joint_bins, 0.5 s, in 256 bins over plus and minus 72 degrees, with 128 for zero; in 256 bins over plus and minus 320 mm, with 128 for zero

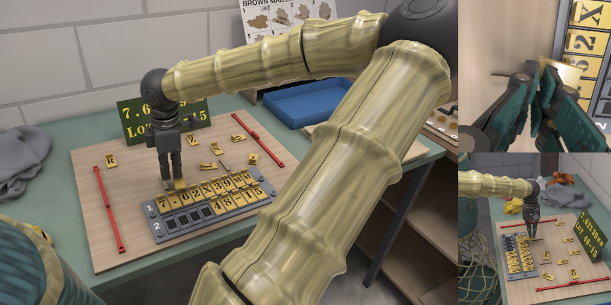R joints 127 30 58 121 -67 -65 -40, 589 -32 76, 1 0 -100, -89 -46 -1, 5. Torso joints 498. Base. Camera -9 -295 632, 78 15 -61, 21 -98 2

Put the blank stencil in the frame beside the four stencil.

132 144 125 146 122 125 113 0 128 128 128 128
